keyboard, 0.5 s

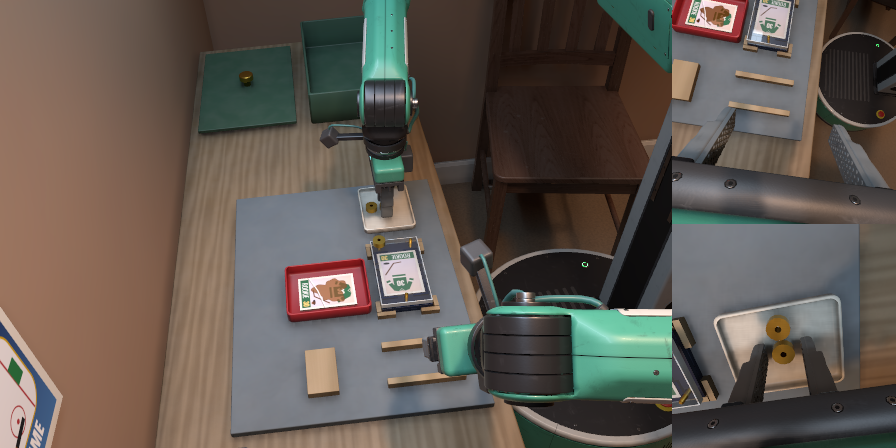R 41 771 825, 0 100 0, -9 0 100, 32. L 121 627 429, -6 79 61, 100 1 9, 90. Camera 1603, -4 70 71, 100 6 0

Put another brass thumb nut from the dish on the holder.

R> f1 x30
